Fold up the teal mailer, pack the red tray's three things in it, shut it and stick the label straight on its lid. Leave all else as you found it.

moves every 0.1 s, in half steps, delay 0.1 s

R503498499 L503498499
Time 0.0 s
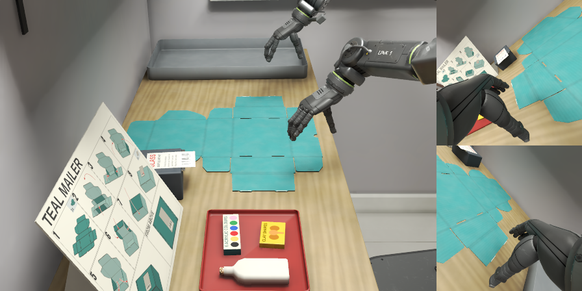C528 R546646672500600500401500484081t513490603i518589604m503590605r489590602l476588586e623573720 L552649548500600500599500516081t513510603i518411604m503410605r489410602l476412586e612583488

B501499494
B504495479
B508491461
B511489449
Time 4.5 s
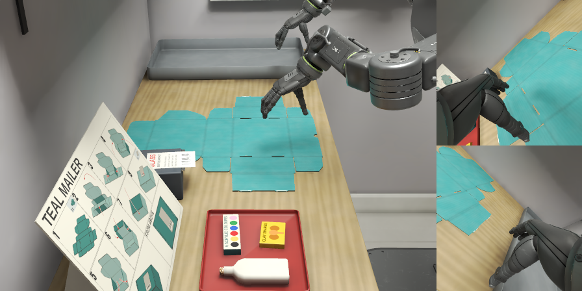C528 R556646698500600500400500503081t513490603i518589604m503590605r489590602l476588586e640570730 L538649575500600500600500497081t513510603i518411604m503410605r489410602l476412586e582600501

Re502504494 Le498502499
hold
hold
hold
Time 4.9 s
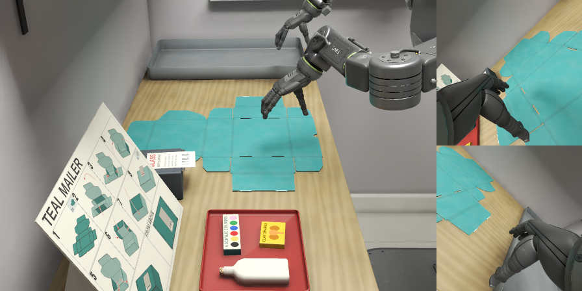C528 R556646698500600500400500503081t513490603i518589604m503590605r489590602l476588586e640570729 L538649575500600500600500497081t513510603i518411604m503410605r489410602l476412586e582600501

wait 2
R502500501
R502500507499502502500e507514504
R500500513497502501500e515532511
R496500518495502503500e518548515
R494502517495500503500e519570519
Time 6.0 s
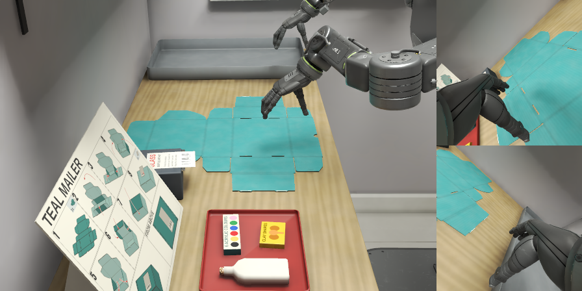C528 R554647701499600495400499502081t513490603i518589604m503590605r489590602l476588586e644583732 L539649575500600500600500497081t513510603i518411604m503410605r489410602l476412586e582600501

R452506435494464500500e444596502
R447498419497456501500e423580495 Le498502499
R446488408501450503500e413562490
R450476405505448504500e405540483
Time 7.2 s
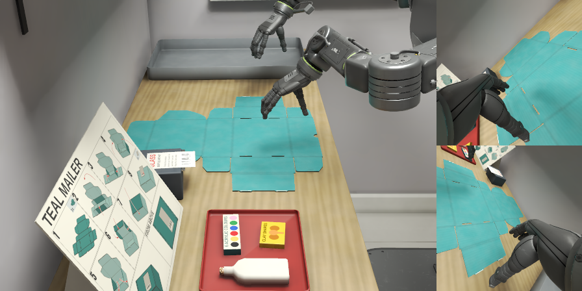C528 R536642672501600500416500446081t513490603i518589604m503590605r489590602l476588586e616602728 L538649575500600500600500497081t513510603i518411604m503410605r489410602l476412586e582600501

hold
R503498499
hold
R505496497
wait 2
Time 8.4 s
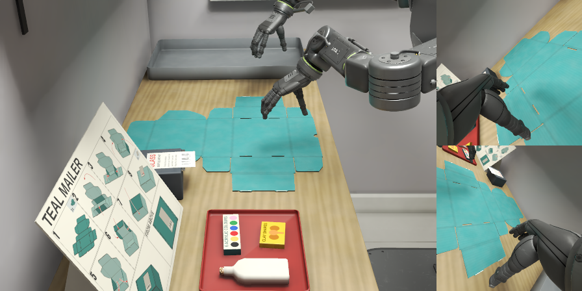C528 R536641672500600500416500445081t513490603i518589604m503590605r489590602l476588586e616602728 L538649575500600500600500497081t520506605i518409604m503409605r489410602l476412586e582600501

Lt514425461m500470483r497477487l491486488
Lt488443467i502488489m500484490r497479485l492487487
Lt481468481i501494494m500493493
Lt488488493i501499499m500499499r499495495l498497496
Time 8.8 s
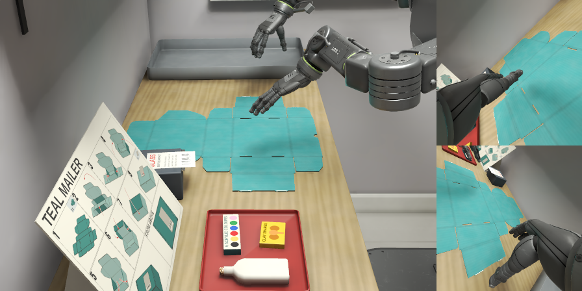C528 R536641672500600500416500445081t513490603i518589604m503590605r489590602l476588586e616602728 L538649575500600500600500497033t560426571i521384587m503376590r486384589l469401577e582600501

Lt495501504i502502502m500516510r500507505l499500500
Lt493509511i502512510m501563514r502546518l501518511
Lt488515514i502517513m501588483r505581498l509554508
Lt482517512i501521513m501570454r506577463l514567481
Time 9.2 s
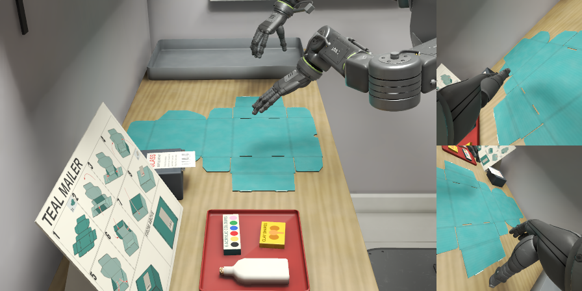C528 R536641672500600500416500445081t513490603i518589604m503590605r489590602l476588586e616602728 L538649575500600500600500497014t547418569i523386589m503397602r486393594l467403578e582600501

Lt485512507m500531453r505544451l510548460
Lt490505501i500509504l507517463
Lm500500493
Lt500501499m500500497r500499495
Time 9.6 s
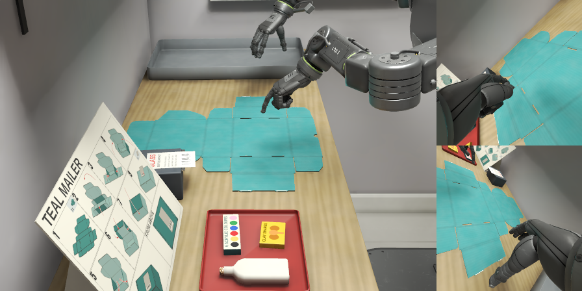C528 R536641672500600500416500445081t513490603i518589604m503590605r489590602l476588586e616602728 L538649575500600500600500497000t529433581i524406601m504466558r492469558l480469555e582600501

Rt504502501i500502499 Lt501502500l500500498
Rt528520501i501511495m500507499r500503499
Rt548546491i503519490m500517496r499510496l498503498 Lt500501500r500500499
Rt545568474i504528480m500532486r497520490l495506496 Lt499500500
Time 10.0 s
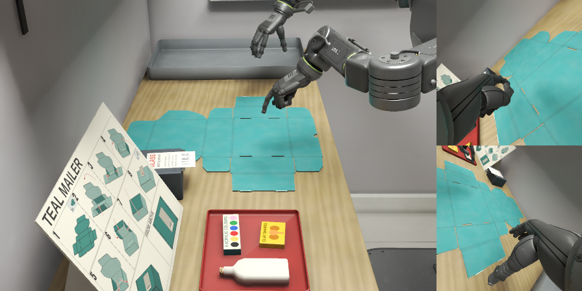C528 R536641672500600500416500445081t520494605i518591604m503591605r489590602l476588586e616602728 L538649575500600500600500497000t528434579i524408602m504466554r492469550l481469546e582600501

Rt514575461m500530483r497523486l492511491
Rt488557467m500516490r497518488l492513488
Rm500507493r498512489l495508492
Rt489512493i501501499m500502498
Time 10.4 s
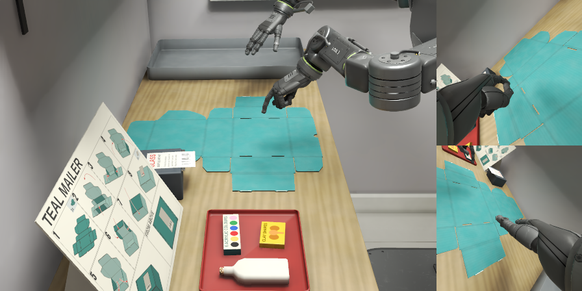C528 R536641672500600500416500445034t560574571i521616587m503624590r486615589l469597579e616602728 L538649575500600500600500497000t527434579i524408602m504466554r492469550l481469545e582600501

Rt496499503i502498502m500482512r500495504l499500500
Rt494491511i502489509m501433513r502455518l502482512
Rt486486514i502481513m501411481r505418499l509445509
Rt478485512i502485509m501432452r506423464l514432481
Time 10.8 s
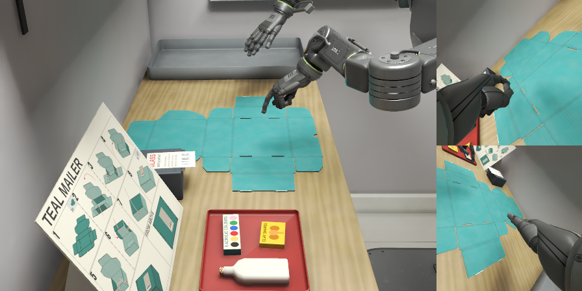C528 R536641672500600500416500445013t549581569i523612590m503602603r486608593l467598578e616602728 L538649575500600500600500497000t527434579i524408602m504466554r492469550l481469545e582600501

Rt481491505i501491505r500456451l511451460
Rt488495501i501497501r500490465l507483465
Rt495495496i500498500m500500493r501500489l503499485
Ri500499500r501501495l501500495
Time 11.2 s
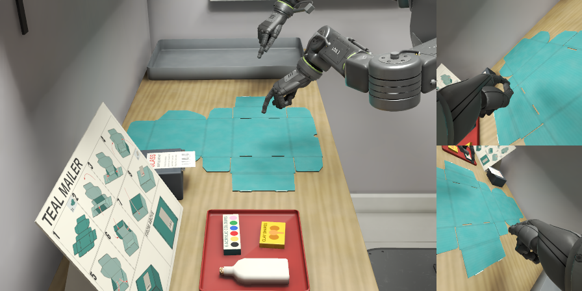C528 R536641672500600500416500445000t528573584i524594602m504534558r491531558l481530556e616602728 L538649575500600500600500497000t527434579i524408602m504466554r492469550l481469545e582600501

R490510499502496501500t500497500i500501499r500500498l500501497 L489506488500508500500e507492492
R469532498502490501500t500498500 L468518468500524500500e523494474
R446552499500484500500r500500499 L447530451500538500500e537498460
R433564499500482500500l500500499 L434538440502546501500e538504462
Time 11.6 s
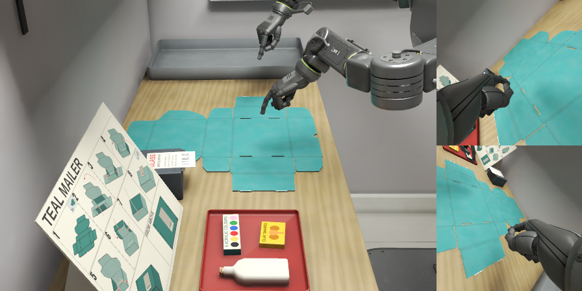C528 R535643672500600500417500444000t527566580i524590604m504534554r491531550l481531547e614603728 L537650574501600499600499493000t527434579i524408602m504466554r492469550l481469545e583600500

R429568497499482502500 L429542436502550501500
R429570497501482503500 L427542433501550503500
R429570499501482503500 L427542433501550503500
R429572499501482503500 L427542433501550503500
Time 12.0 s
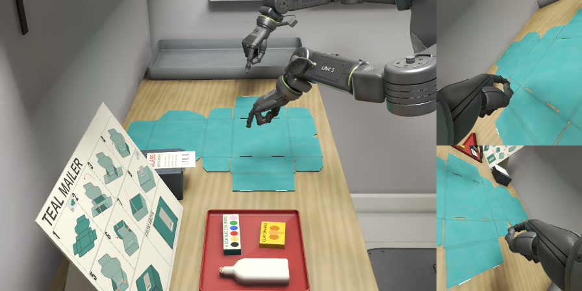C528 R523654672501600500424500436000t528566580i524589604m504534554r492532549l481531546e605608723 L526657565502600500594498467000t527434579i524408602m504466554r492469550l481469545e589600494

R429572499501482503500 L427542433501550503500
R433574499501482503500 L427540433501550503500
R443574500499486502500 L426544433501550504500
R460572499499490502500 L427550435501550504500
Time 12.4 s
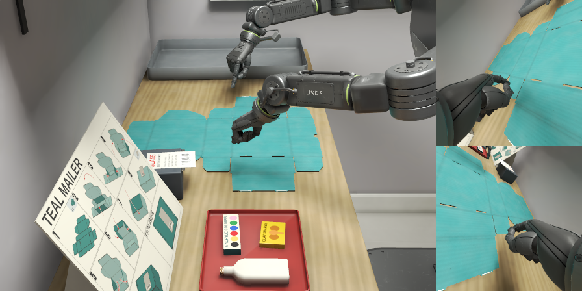C528 R511665672500600500431500428000t528566580i524589604m504534554r492532549l481531546e596614715 L514664554502600500582498442000t527434579i524408602m504466554r492469550l481469545e589602494

R477562499 L440558446501544504500
R492552499 L460566463501532503500
R498540499e489514484 L479564480
R502532501 L492556491499508502500
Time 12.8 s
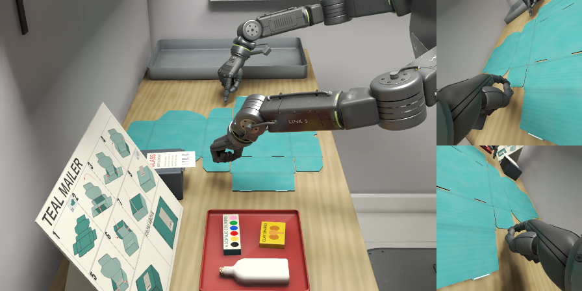C528 R506676671500600500434500425000t528566580i524589604m504534554r492532549l481531546e591620708 L504673545501600500565500424000t527434579i524408602m504466554r492469550l481469545e584610500

R502520501 L499538496
L501522498
Ri500503498
Ri501503498
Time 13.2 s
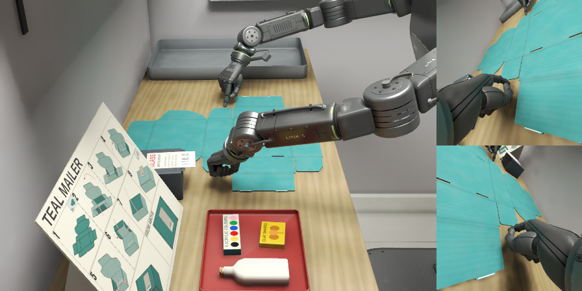C528 R506680671499600500434499425000t528566580i524590604m504534554r492532549l481531546e591621707 L502680544500600500562500422000t527434579i524408602m504466554r492469550l481469545e583614503

Ri501503497 L502502501
hold
R501504498i500502497 Li499501500
R501504498i500501497 L502504501
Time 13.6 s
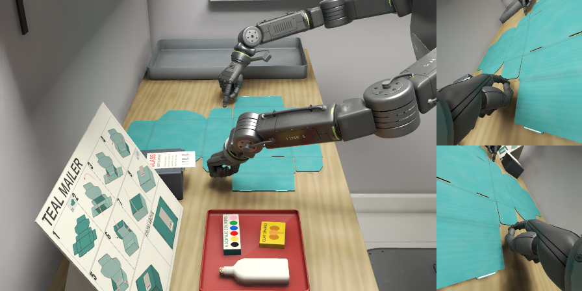C528 R506680672499600499434499425000t528566580i524592602m504534554r492532549l481531546e591621707 L502680544500600501562501422000t527434579i525407602m504466554r492469550l481469545e583615503

R503506499i500500498 L502506501
hold
L502506501
Ri500499501
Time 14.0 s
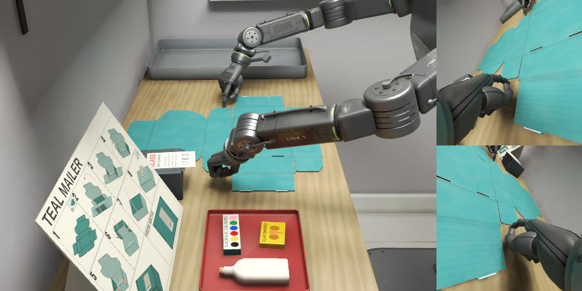C528 R506681671499600499434499425000t528566580i524593599m504534554r492532549l481531546e590621707 L502681544500600501562501422000t527434579i525407601m504466554r492469550l481469545e583615503

Li499502501
R500502500503498499500i501499502
hold
Ri501498502
Li499502501
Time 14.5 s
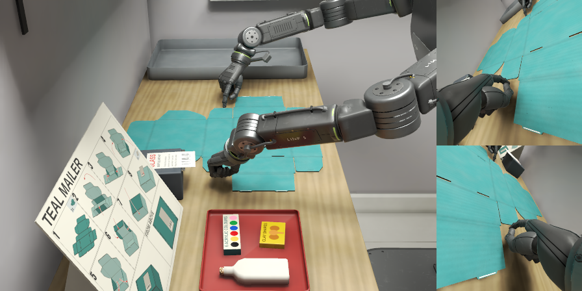C528 R506681672499600500434499425000t528566580i524594601m504534554r492532549l481531546e590621707 L502681544499600501562501422000t527434579i524407602m504466554r492469550l481469545e583615503

R501502492 L501504509
R501498477i500498502 L501500522
R501496471i500497502 L501498528
L502498524
Ri501499501
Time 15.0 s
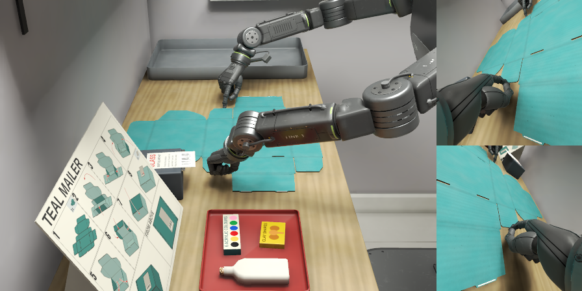C528 R506680669499600500434499425000t528566580i523590603m504534554r492532549l481531546e590621706 L502680546500600501563501422000t527434579i522411603m504466554r492469550l481469545e582615504

hold
Ri503502500
Ri504505498
Ri505507497 Li504495499
Ri505506497
Ri506506497 Li505492497
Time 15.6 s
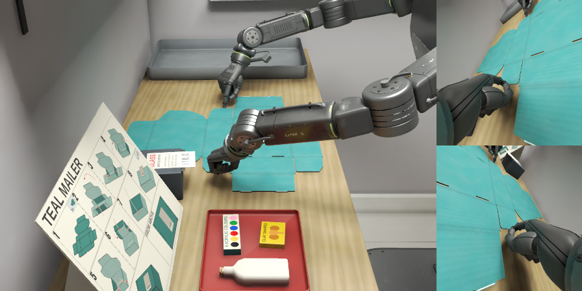C528 R506680668499600500434499425000t528566580i522588604m504534554r492532549l481531546e590621706 L502680547500600501563501422000t527434579i520413604m504466554r492469550l481469545e582614504

R502502494 L503500503i506491497
R502502494i506505498 L503498503i507491496
Ri506506497 L503492503i507490496
Ri507507497 L504484508i508490496
L504468512i508490496e496482499
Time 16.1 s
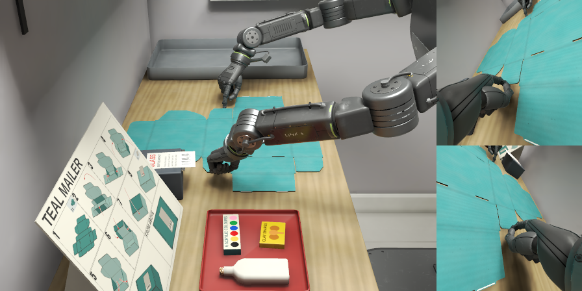C528 R505680668499600500434499425000t528566580i522588603m504534554r492532549l481531546e590621706 L502680546500600500563500422000t527434579i522412604m504466554r492469550l481469545e582614504

Ri507509496 L505454516i509489495e494474498
Ri507510496 L504442527i509487494e492466499
Ri508511496 L504436537i509486493
L504436552500504500500
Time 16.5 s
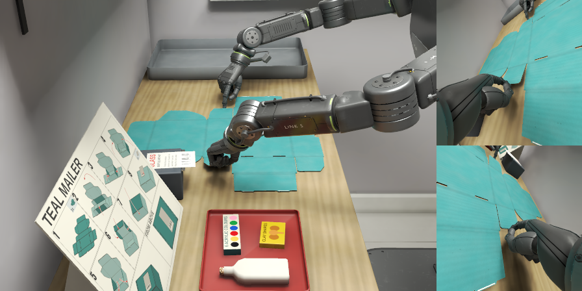C528 R505680668499600500434499425000t528566580i523588603m504534554r492532549l481531546e590621706 L502674547500600500563500423000t527434579i523414605m504466554r492469550l481469545e582610502

Ri508511495 L503446566500506500500i509484492
Ri508509495 L504472577501510498500
Ri505506496 L500492576500510500500i503493496
L503508579500510500500i501494496
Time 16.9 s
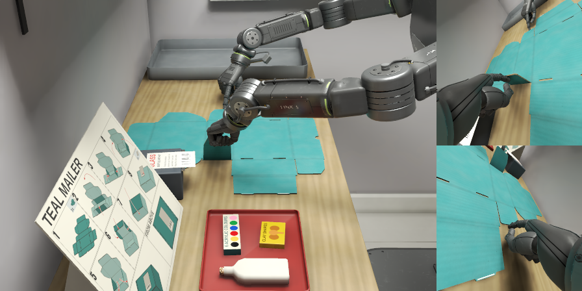C528 R506680668500600500434500425000t528566580i529596600m504534554r492532549l481531546e590621706 L502666556500600500561500421000t527434579i531401598m504466554r492469550l481469545e580606504

L502518581500510500500i499499500
Ri500502499 L503530579500508500500i501502501
L503542573500508500500i500504502e471520554
Ri498500500 L504552558i499503502
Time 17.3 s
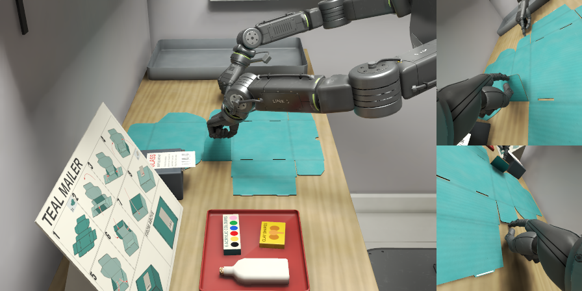C528 R506680668500600500434500425000t528566580i531598599m504534554r492532549l481531546e590621706 L502668569500600500557500418000t527434579i531399597m504466554r492469550l481469545e576608511

Ri497499501 L502554543i498502501
Ri495495503 L503548528i497503502
Ri495494503 L502534518i498501501
Li497502501
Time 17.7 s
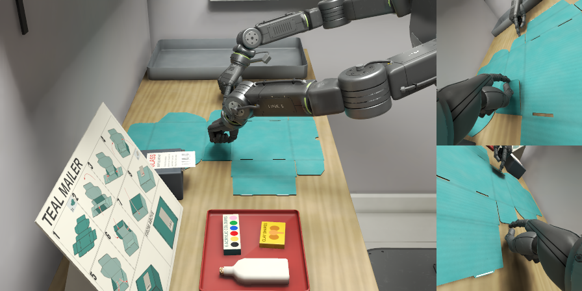C528 R506680668500600500434500425000t528566580i528597600m504534554r492532549l481531546e589621706 L502676577500600500555500417000t527434579i529403600m504466554r492469550l481469545e573612517

L503508503i496503501
Ri499498501
Ri499498501 Li496503502
Li496504502
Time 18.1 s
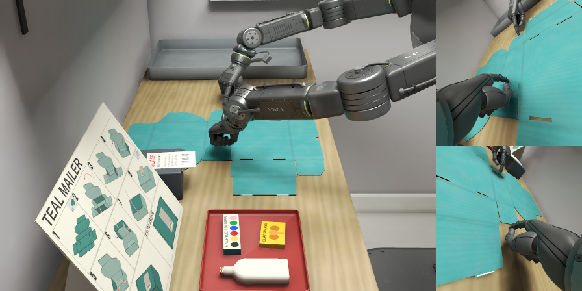C528 R506680668500600500434500425000t528566580i524593602m504534554r492532549l481531546e589621706 L502678579500600501555501417000t527434579i526403599m504466554r492469550l481469545e573613518

Li497504502
Li498506502
Ri499498500 Li499506502
L503498497i499506502
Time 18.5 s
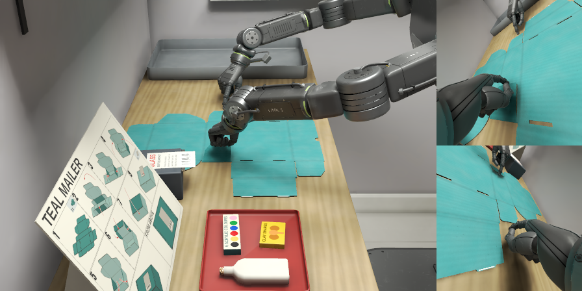C528 R506680668499600500434500425000t528566580i524593602m504534554r492532549l481531546e590621706 L502679579500600500555500417000t527434579i523406601m504466554r492469550l481469545e572613518

Li499505502
Ri500498501 Li499505502
L503498497i499504502
hold
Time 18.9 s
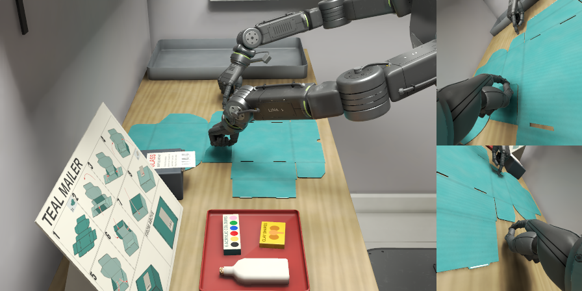C528 R506680668500600500434500425000t528566580i524592602m504534554r492532549l481531546e590621706 L502679578500600500555500417000t527434579i523409602m504466554r492469550l481469545e573613518

hold
Li500502501
R508500484500502500500
R517500455500504500500
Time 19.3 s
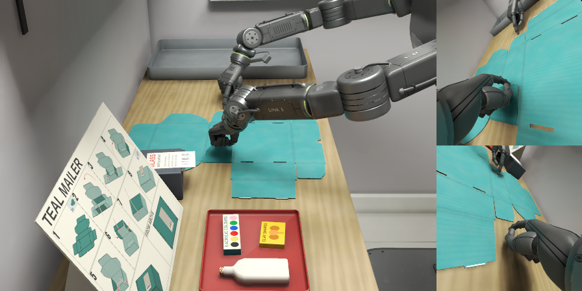C528 R506680668499600500434500425000t528566580i524592602m504534554r492532549l481531546e590621706 L502678578500600500555500417000t527434579i524409603m504466554r492469550l481469545e573613518

R520500446
R517500455500504500500i501500500 Li499502500
hold
hold
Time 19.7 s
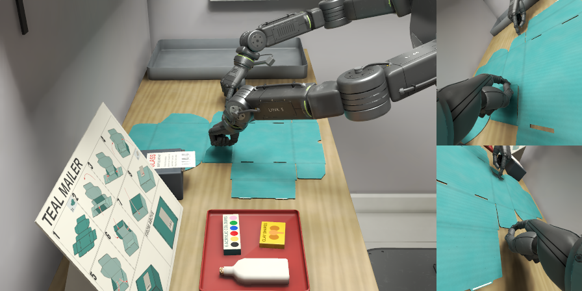C528 R508680661499600500432499426000t528566580i522588603m504534554r492532549l481531546e590621707 L502678578500600500555500417000t527434579i524410603m504466554r492469550l481469545e573613518

R503500492 Li499500500
R502498494i504504499
R501494496 Li501498499
R501488496 Li501498499
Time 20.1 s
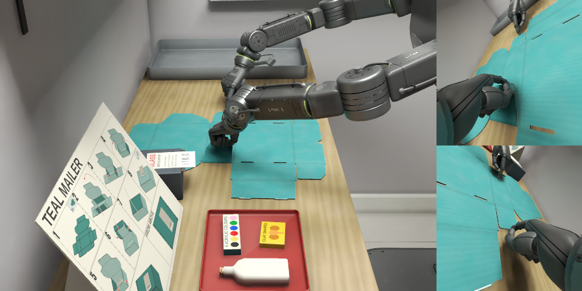C528 R508680661499600500432499427000t528566580i522587604m504534554r492532549l481531546e590621707 L502679578500600500555500417000t527434579i523410603m504466554r492469550l481469545e573613518

R503476492i504505498
R502460488i504508497
R502446482i503510496
R499436470i503511496e486470497
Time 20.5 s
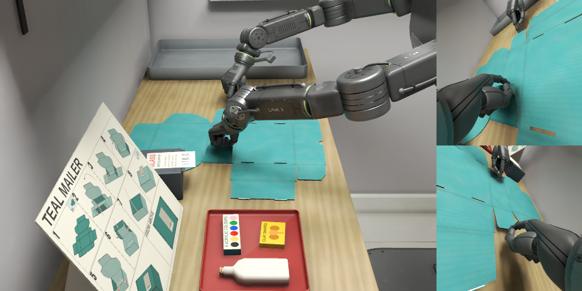C528 R508676661500600500432500427000t528566580i524586604m504534554r492532549l481531546e590620708 L502679578500600500555500417000t527434579i524408602m504466554r492469550l481469545e573613518

R498434457500498500500i503512496
R496438444500496500500i503513495
R496458431500494500500
R493480426500492500500i501505497
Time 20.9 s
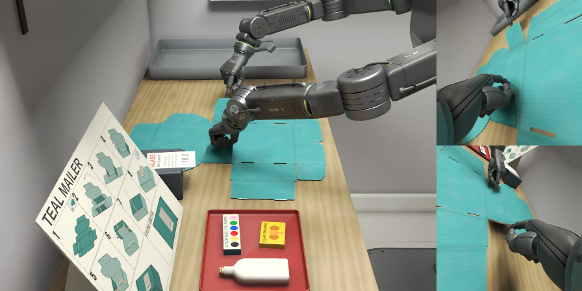C528 R508666654499600500433500426000t528566580i526595601m504534554r492532549l481531546e588615707 L502678578500600500555500417000t527434579i524408602m504466554r492469550l481469545e573613518

R495500422500492500500i500503498
R496512418500490500500i499502499
R496524418500490500500 L505494485t501501500
R495538422500492500500i499502499 L506486458500504500500
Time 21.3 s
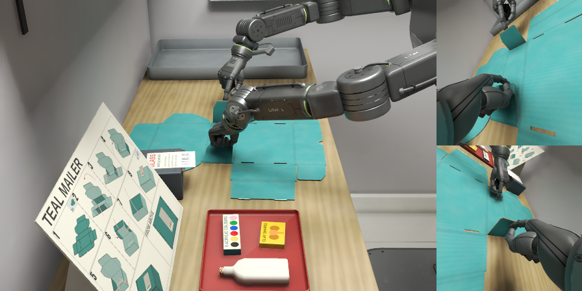C528 R507666642500600500437500423000t528566580i526598599m504534554r492532549l481531546e583615701 L502679578500600500555500417000t527434579i524408602m504466554r492469550l481469545e573613518

R497548434500494500500 L506470445
R498554449i500501500e481524456 L504454451500504500500
R500552462i500499500e488520466 L502438456i499501501
R501540477i499498501 L500428456t500500501i499502501
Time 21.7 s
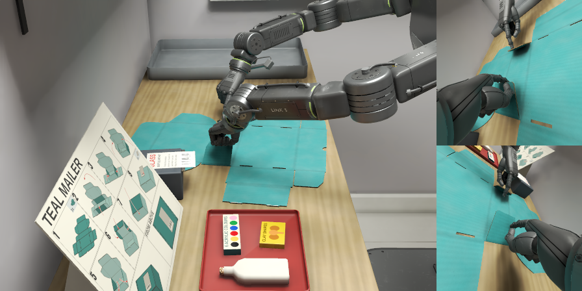C528 R506673633500600500439500421000t528566580i525600599m504534554r492532549l481531546e580619694 L503675572500600500554500416000t528435579i525406601m504466554r492469550l481469545e575612513

Ri499496502 L500424445
R503500497i500496501 L499424434e520464465
R503478503i500496502 L524434434
R503454509i500495502 L568452441500496500500
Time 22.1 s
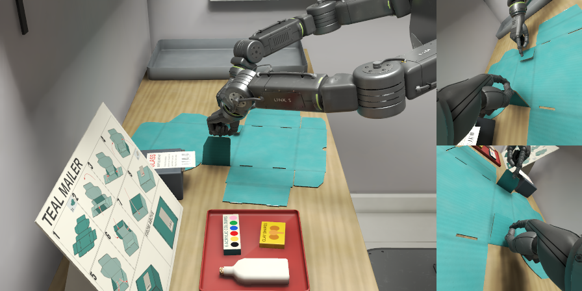C528 R506677630500600500439500421000t528566580i524596600m504534554r492532549l481531546e579621691 L502662562500600500553500416000t528435580i524408602m504466554r492469550l481469545e578607508

R503438522i500495502 L611468451500494500500
R504426537i500495501 L639478458500492500500
R507424553i500496501 L649484459501492498500e606478409
R505424567i500501500 L649490459501494498500
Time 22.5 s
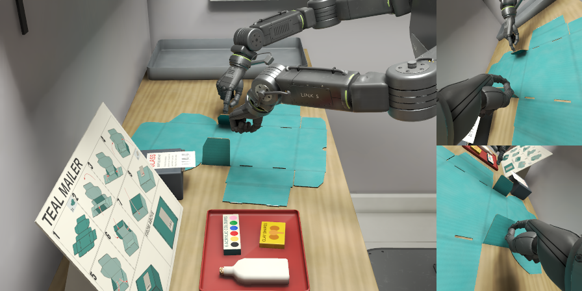C528 R506668633500600500439500421000t528566580i524590602m504534554r492532549l481531546e579617694 L519657554499600500556500417000t528435580i524408602m504466554r492469550l481469545e589602494

R531436565 L644506455501494498500
R573452552500502500500 L636530447501492498500
R614468538500506500500 L626552439501492498500
R640478530500508500500e585478592 L618570432501492498500
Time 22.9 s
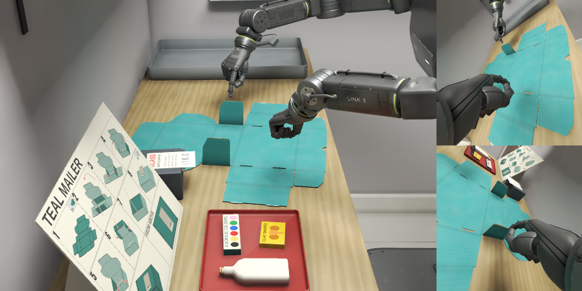C528 R512658643499600500439500421000t528566580i524592602m504534554r492532549l481531546e584613703 L541658546499600500560501420000t528435580i524408602m504466554r492469550l481469545e608600481

R649486527500508500500 L605580434501494498500
R653492528501508498500 L589586441501494498500
R649508533499508497500 L567582457
R642530541499508497500 L541574478
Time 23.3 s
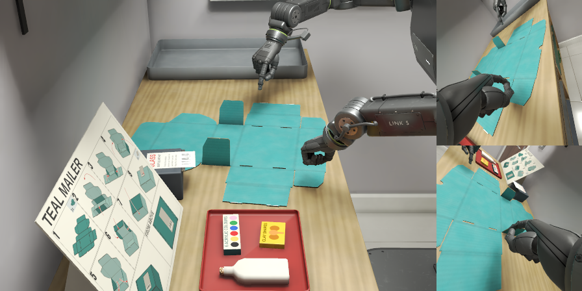C528 R535656648498600501435499424000t528566580i524592602m504534554r492532549l481531546e599609718 L557671536499600501563501422000t528435580i524408602m504466554r492469550l481469545e625601476

R631552550499506497500 L521554501
R623570556499506497500 L509532522
R610582556499506497500 L505514529
R597588550501506498500 L503504522
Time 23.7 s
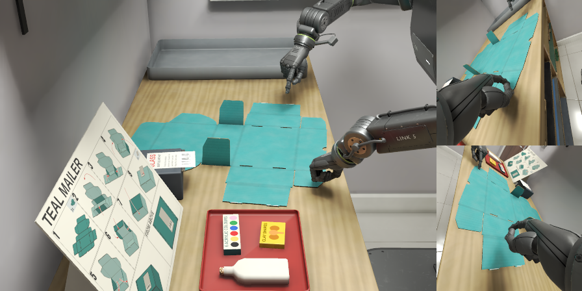C528 R555664656499600500432499427000t528566580i524592602m504534554r492532549l481531546e617608728 L561680536500600501563501422000t528435580i524408602m504466554r492469550l481469545e627602476

R572582537501504498500 Li501499500
R544574519
R522554499
R507534479 Li501500500
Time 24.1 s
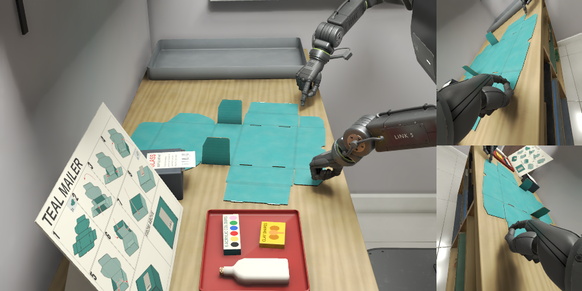C528 R566677661499600500430500428000t528566580i524592602m504534554r492532549l481531546e628608731 L561680538500600501563501423000t528435580i524407602m504466554r492469550l481469545e625603476

R503514472
R501504477 Li501500500
hold
hold
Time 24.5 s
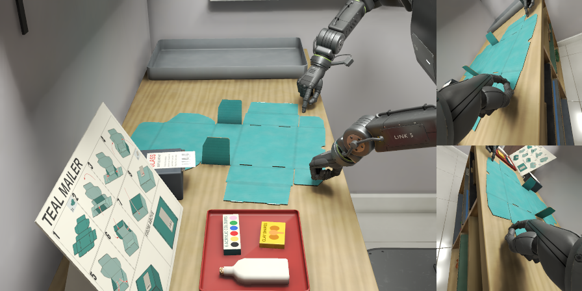C528 R567680658500600500430500428000t528566580i524592602m504534554r492532549l481531546e625611730 L561680538500600501563501422000t528435580i524408602m504466554r492469550l481469545e625603476

hold
Ri500501500
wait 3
Ri501500499
R499502502
hold
hold
Ri500499500
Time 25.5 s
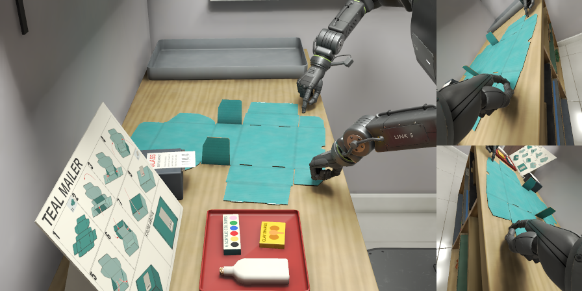C528 R566680658500600500430500428000t528566580i525593601m504534554r492532549l481531546e625611730 L561680538500600501563501423000t528435580i524408602m504466554r492469550l481469545e625603476

hold
Ri499500500
hold
R502498501i499501500 L502496501
R502492501 L501486498
R518492489500506500500i500500501 L496482486498502499500i501501500
R548496472500516500500i500498501 L487484462498508499500
R559498463500520500500i500498501 L477492442500512500500i499500500
